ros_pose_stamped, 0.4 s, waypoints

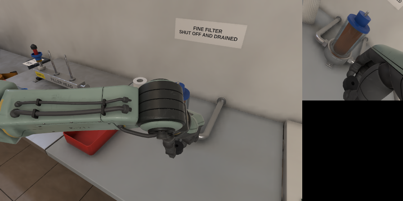R 305 -418 101, 1 1 -100, 95 -31 0, 28, tips 18 32 148, 31 79 149, 7 79 150, -13 51 68. Camera -37 -446 504, 78 22 -59, 26 -97 -2
pose: {position: {x: 0.3047, y: -0.4178, z: 0.1006}, orientation: {x: -0.811, y: -0.586, z: -0.005, w: 0.000}}
gripper: {position: 0.0278}
thumb: {thumb_x: 0.0185, thumb_y: 0.0323, thumb_z: 0.1479}
index: {index_x: 0.0308, index_y: 0.0791, index_z: 0.1492}
middle: {middle_x: 0.0075, middle_y: 0.0794, middle_z: 0.1498}
ring: {ring_x: -0.0134, ring_y: 0.0506, ring_z: 0.0677}

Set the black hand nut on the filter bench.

pose: {position: {x: 0.3054, y: -0.4170, z: 0.0345}, orientation: {x: -0.849, y: -0.528, z: -0.003, w: -0.004}}
gripper: {position: 0.0132}
thumb: {thumb_x: 0.0225, thumb_y: 0.0641, thumb_z: 0.1368}
index: {index_x: 0.0286, index_y: 0.0630, index_z: 0.1442}
middle: {middle_x: 0.0071, middle_y: 0.0625, middle_z: 0.1432}
ring: {ring_x: -0.0134, ring_y: 0.0503, ring_z: 0.0684}
